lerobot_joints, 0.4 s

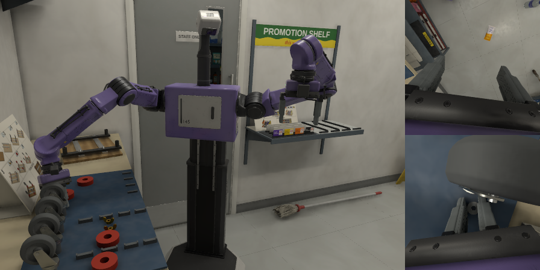R joints 109 -1 -40 75 92 -72 80, 582 -398 24, 18 29 -94, 84 -54 0, 22. L joints 151 68 55 98 58 142 151, 436 392 357, 0 0 -100, 0 100 0, 94. Torso joints 779. Base. Camera 1354 276 550, -94 -20 -27, -21 98 2
{"right_j1.pos": 109.3, "right_j2.pos": -1.3, "right_j3.pos": -39.9, "right_j4.pos": 75.0, "right_j5.pos": 91.9, "right_j6.pos": -71.6, "right_j7.pos": 79.7, "right_grip.pos": 23, "left_j1.pos": 151.5, "left_j2.pos": 68.3, "left_j3.pos": 54.6, "left_j4.pos": 97.5, "left_j5.pos": 57.8, "left_j6.pos": 142.2, "left_j7.pos": 151.0, "left_grip.pos": 100, "t1.pos": 778.8, "forward.pos": 0.0, "left.pos": 0.0, "turn_left.pos": 0.0}

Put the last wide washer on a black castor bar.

{"right_j1.pos": 117.1, "right_j2.pos": -0.9, "right_j3.pos": -42.0, "right_j4.pos": 81.3, "right_j5.pos": 88.9, "right_j6.pos": -76.5, "right_j7.pos": 76.3, "right_grip.pos": 22, "left_j1.pos": 151.6, "left_j2.pos": 68.3, "left_j3.pos": 54.6, "left_j4.pos": 97.6, "left_j5.pos": 57.8, "left_j6.pos": 142.3, "left_j7.pos": 151.0, "left_grip.pos": 100, "t1.pos": 778.7, "forward.pos": 0.0, "left.pos": 0.0, "turn_left.pos": 0.0}
